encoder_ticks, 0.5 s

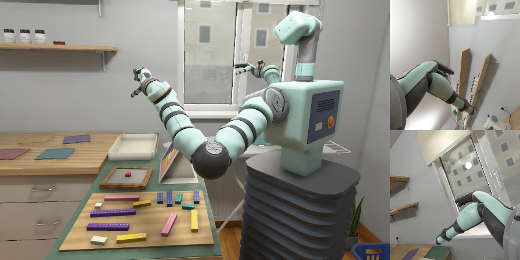R joints 39 28 8 129 44 -85 106, 515 -227 499, 74 64 -20, 66 -65 38, 81, tips 13 -10 103, 18 89 104, 3 90 105. L joints -24 67 45 126 40 -17 27, 407 476 466, 93 17 -31, -35 31 -88, 60, tips 13 11 103, 13 -88 104, 6 -36 62. Torso joints 367. Base. Camera -455 934 551, 72 -64 -27, -66 -75 2
2494,2371,2144,3520,2545,1079,3260,81,13,-10,103,18,89,104,3,90,105,1769,2806,2565,3481,2506,1859,2353,60,13,11,103,13,-88,104,6,-36,62,367,0,0,2048

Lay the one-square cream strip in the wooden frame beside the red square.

2493,2371,2144,3520,2545,1079,3260,81,13,-10,103,18,89,104,3,90,105,1741,2601,2611,3405,3017,1515,2352,60,13,10,103,13,-89,104,5,-37,63,367,0,0,2048
